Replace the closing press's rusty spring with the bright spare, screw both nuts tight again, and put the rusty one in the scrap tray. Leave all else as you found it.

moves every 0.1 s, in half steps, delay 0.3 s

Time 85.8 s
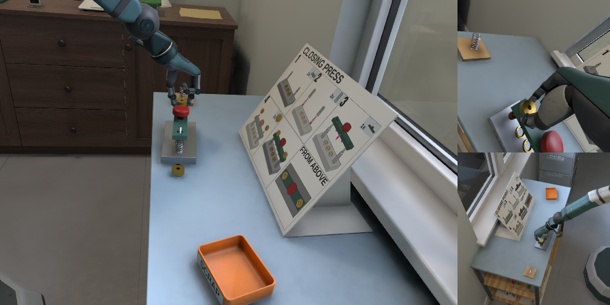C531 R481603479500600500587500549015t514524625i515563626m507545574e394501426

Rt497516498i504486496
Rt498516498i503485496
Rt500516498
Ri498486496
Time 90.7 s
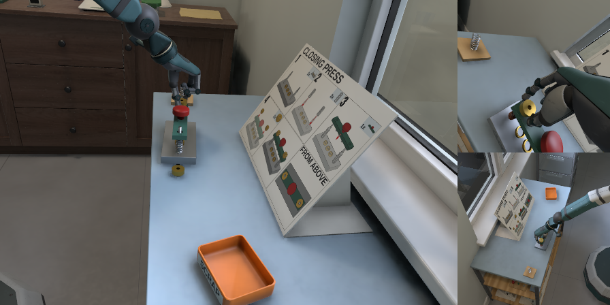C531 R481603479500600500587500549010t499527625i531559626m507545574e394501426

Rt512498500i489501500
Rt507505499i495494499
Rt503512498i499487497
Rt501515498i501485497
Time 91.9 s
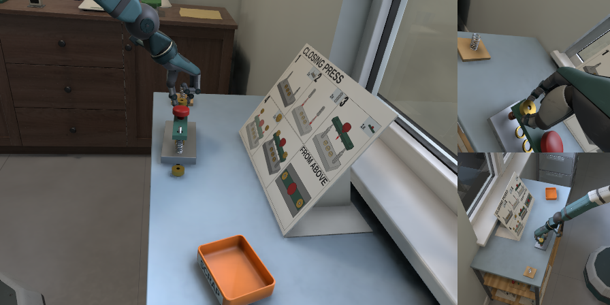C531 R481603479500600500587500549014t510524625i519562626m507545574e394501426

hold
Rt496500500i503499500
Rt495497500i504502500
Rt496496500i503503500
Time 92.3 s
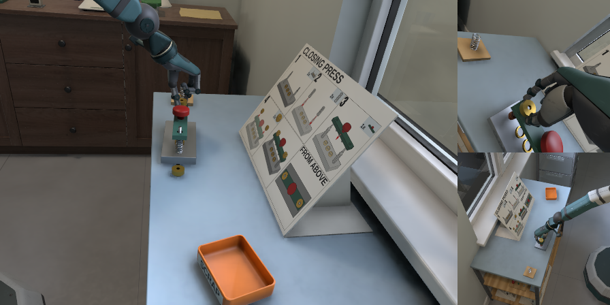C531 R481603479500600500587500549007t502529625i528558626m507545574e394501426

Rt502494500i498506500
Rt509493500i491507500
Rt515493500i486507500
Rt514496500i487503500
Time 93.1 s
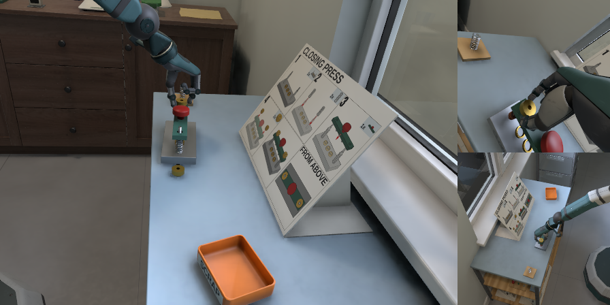C531 R481603479500600500587500549021t513519625i517567626m507545574e394501426

hold
Rt497513497i503488496
Rt497514497i504487496
Rt496514497i505487496
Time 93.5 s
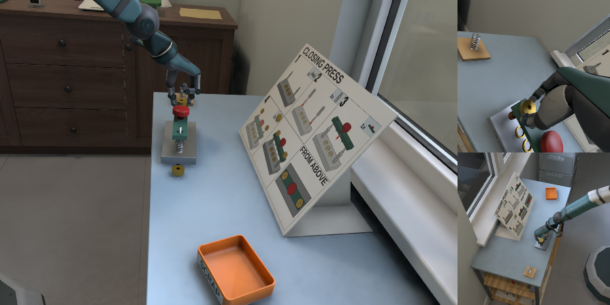C531 R481603479500600500587500549015t514523625i516563626m507545574e394501426

Rt497515498i505486496
Rt497516498
Ri501486496
Rt501515498i500486496
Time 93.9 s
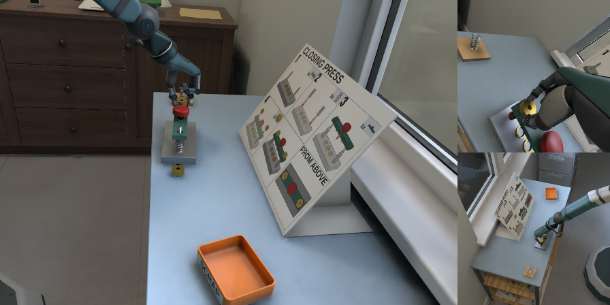C531 R481603479500600500587500549013t509525624i521562626m507545574e394501426

Rt497502500i504498500
Rt495498500i504501500
Rt495497500i503503500
Rt499495500i500505500
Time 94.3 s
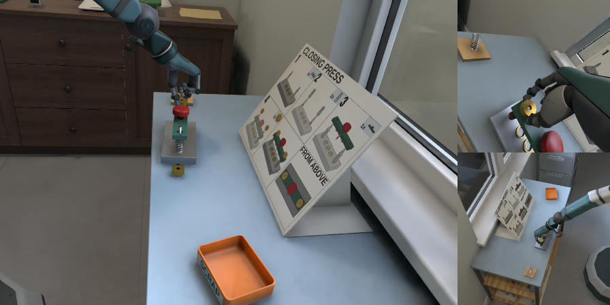C531 R481603479500600500587500549007t502529624i528558625m507545574e394501426

Rt507493500i494507500
Rt514492500i488507500
Rt515494500i486505500
Rt511499500i490500500
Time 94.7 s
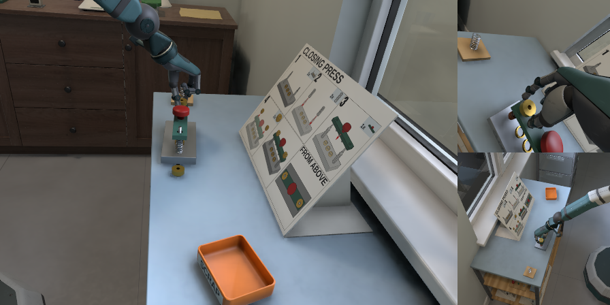C531 R481603479500600500587500549013t498525625i531562626m507545574e394501426

Rt505507499i495493499
Rt502514498i499487497
Rt501515498i501486497
Rt498513498i502487497
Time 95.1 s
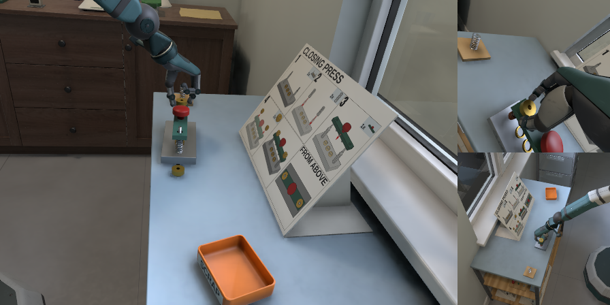C531 R481603479500600500587500549021t514519625i516567626m507545574e394501426

Rt497512498i503487497
Rt497513498i504487496
Rt496514498i505487496
Rt496515498i505486496
Rt497516498i504486496
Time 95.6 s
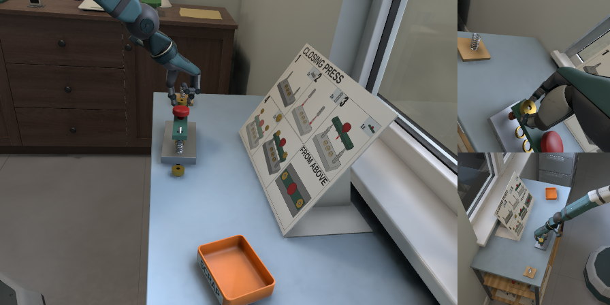C531 R481603479500600500587500549015t513524625i516563626m507545574e394501426

Rt498516498i502485496
Rt500516498
Ri498486496
Rt496499500i503500500
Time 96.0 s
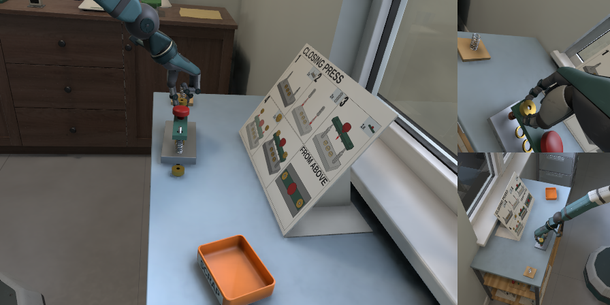C531 R481603479500600500587500549012t507526625i524561626m507545574e394501426

Rt495497500i504502500
Rt497495500i502504500
Rt503493500i497506500
Rt511492500i490507500
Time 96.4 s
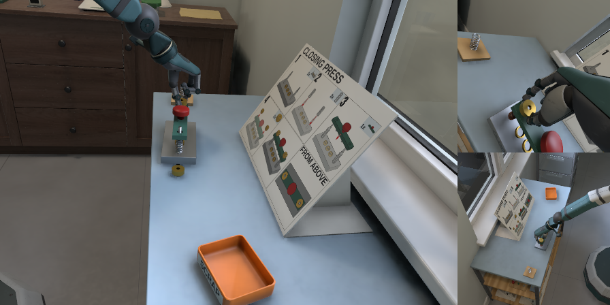C531 R481603479500600500587500549007t501529625i529558626m507545574e394501426

Rt515493500i486506500
Rt513497500i488502500
Rt508504500i494496499
Rt504511499i499489498
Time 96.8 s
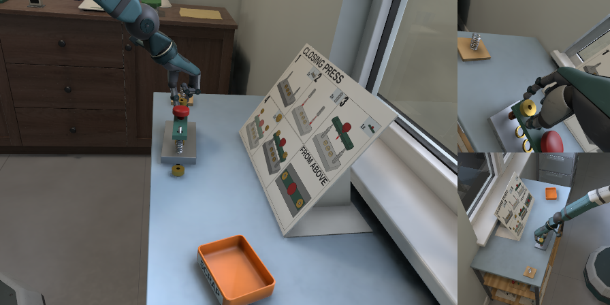C531 R481603479500600500587500549017t502522625i527565626m507545574e394501426

Rt502515498i501485497
Rt498513498i501487497
Rt497512497i502488496
Rt496513497i503488496
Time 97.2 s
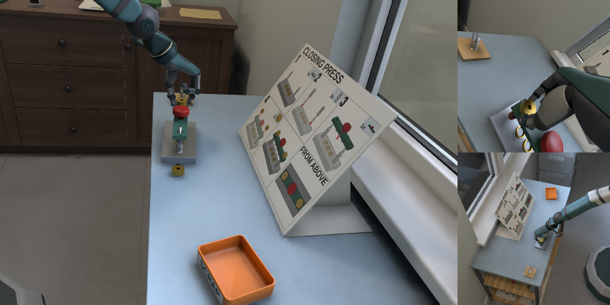C531 R481603479500600500587500549017t515522625i516564625m507545574e394501426

Ri504487496
Rt497514497i505487496
Rt497515498i505486496
Rt497516498
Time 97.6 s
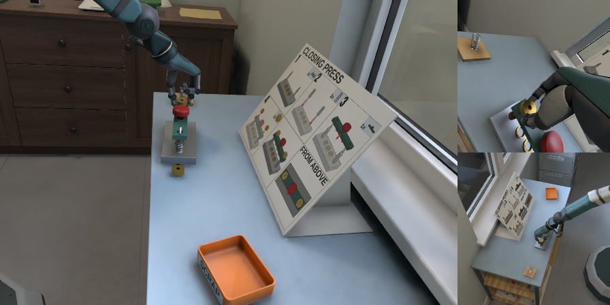C531 R481603479500600500587500549015t513524625i517562626m507545574e394501426

Rt499516499i501486496
Rt501515498i499486496
Rt496501500i503499500
Rt495498500i504502500
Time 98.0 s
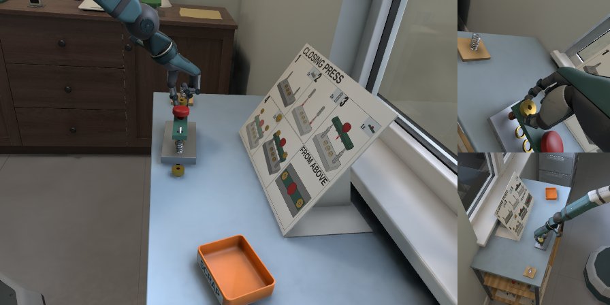C531 R481603479500600500587500549011t506526625i525560626m507545574e394501426

Rt495497500i503504500
Rt500495500i499505500
Rt508493500i492507500
Rt514492500i486507500
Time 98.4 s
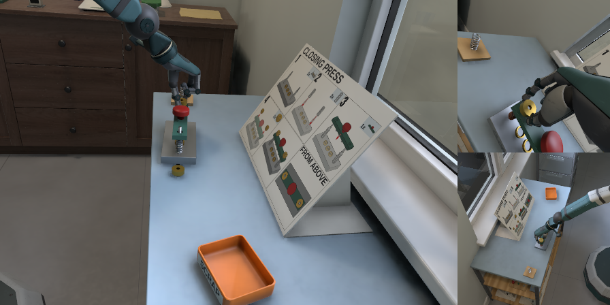C531 R481603479500600500587500549009t499527625i531559626m507545574e394501426

Rt514494500i486505500
Rt510500500i492499500
Rt505509499i497491499
Rt502515498i500485497
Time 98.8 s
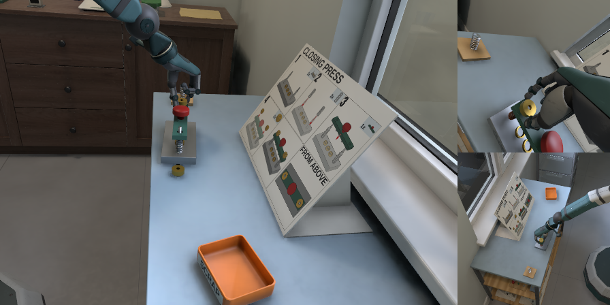C531 R481603479500600500587500549019t505521625i524566626m507545574e394501426

Rt498514498i501486497
Ri502487497
Rt498513497i504487496
Rt497513497
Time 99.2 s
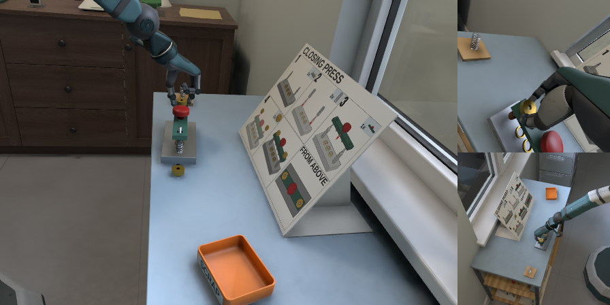C531 R481603479500600500587500549016t515523625i515563626m507545574e394501426

Rt497514498i505487496
Rt497515498i504486496
Rt498516498i504486496
Rt499516498i502485496
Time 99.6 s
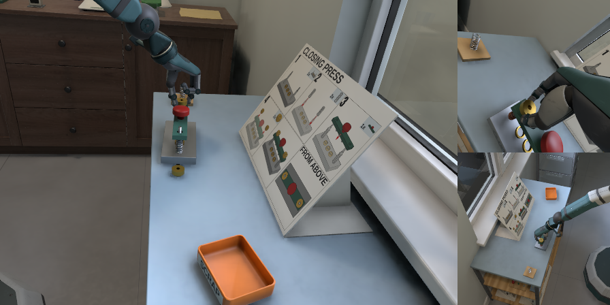C531 R482603479500600500587500549015t511524625i518563626m507545574e394501426

hold
Rt497502500i503498500
Rt496499500i503501500
Rt495497500i504503500
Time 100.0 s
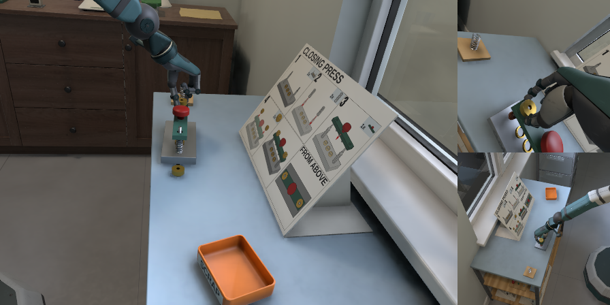C531 R481603479500600500587500549009t504527625i527559626m507545574e394501426

Rt498496500i501504500
Rt505493500i495506500
Rt512493500i488507500
Rt515494500i485506500
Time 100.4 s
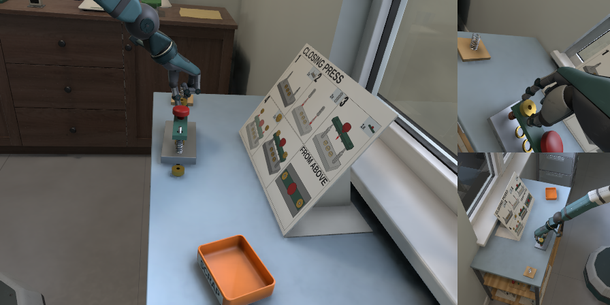C531 R481603479500600500587500549009t499527625i531559626m507545574e394501426

Rt512498500i489502500
Rt507505500i495494499
Rt503512498i499487497
Rt501515498i501485497
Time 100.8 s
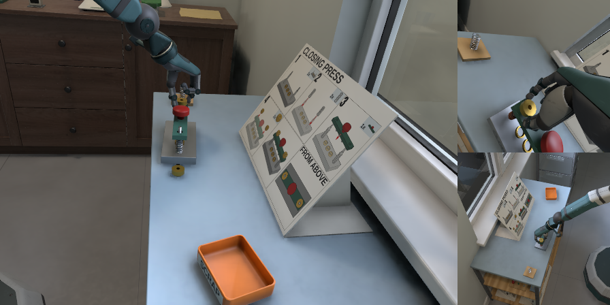C531 R481603479500600500587500549020t509520625i521567626m507545574e394501426

Rt498513498i502487497
Rt497512498i503488497
Rt497513497i504488496
Rt496514497i504487496
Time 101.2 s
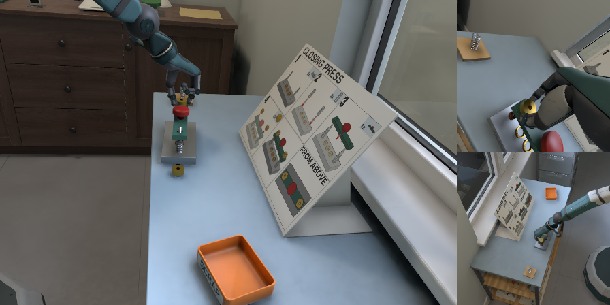C531 R481603479500600500587500549015t515523625i515563626m507545574e394501426

Rt496514498i504487496
Rt497515498i504486496
Rt498516498i503486496
Rt499516498i501485496
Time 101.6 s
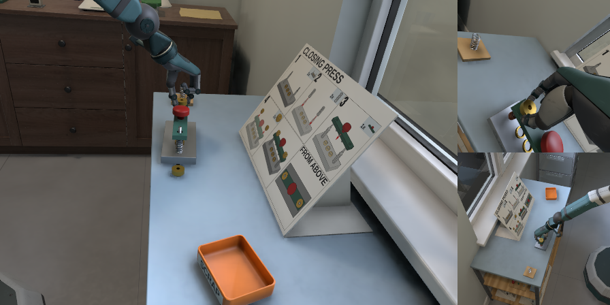C531 R481603479500600500587500549014t510524625i519562626m507545574e394501426

hold
Rt496501500i503499500
Rt495497500i504502500
Rt496496500i503503500
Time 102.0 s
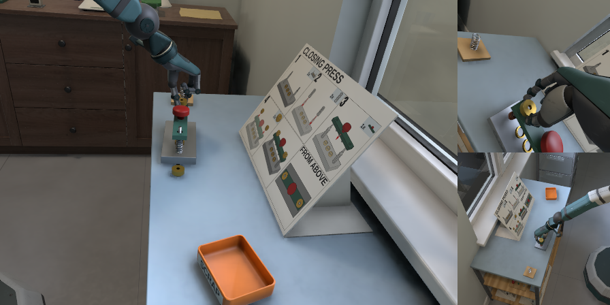C531 R481603479500600500587500549008t503528625i528559626m507545574e394501426

Rt502494500i498506500
Rt509493500i491507500
Rt515493500i486507500
Rt513496500i487503500
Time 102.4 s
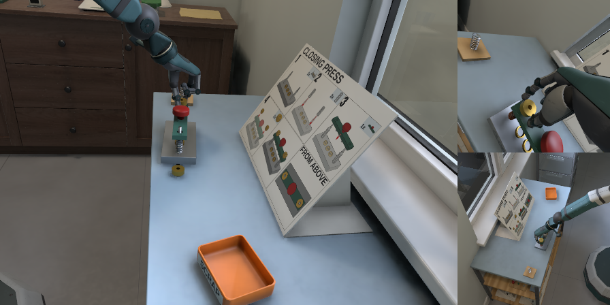C531 R481603479500600500587500549011t498526625i531560626m507545574e394501426

Rt509502499i493497499
Rt504510499i498490498
Rt502514498i501486497
Rt498513498i501487497
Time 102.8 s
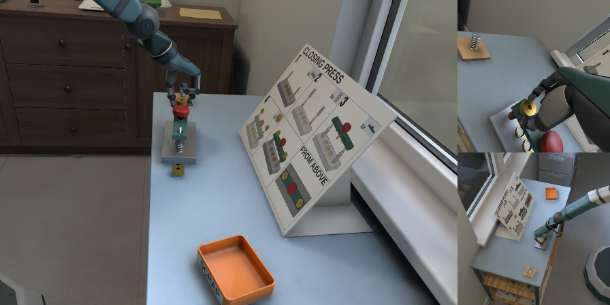C531 R481603479500600500587500549021t514520625i516567626m507545574e394501426

Ri502488497
Rt497513497i503488496
Rt497514497i504487496
Rt497514498i505487496
